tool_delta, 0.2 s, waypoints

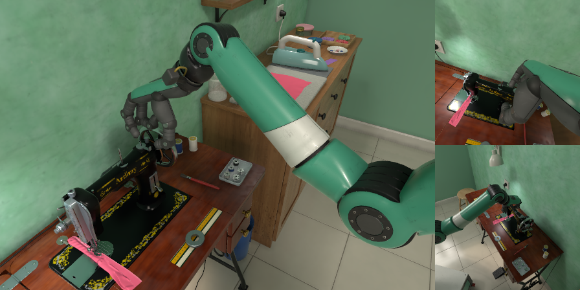R -155 402 533, -16 97 -20, -82 -2 58, 31, tips 23 23 138, 23 95 141, 8 54 93. Camera 1437, 0 61 79, 100 0 0

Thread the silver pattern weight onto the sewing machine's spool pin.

R484461529501494498503t499497502i500501501m500500500
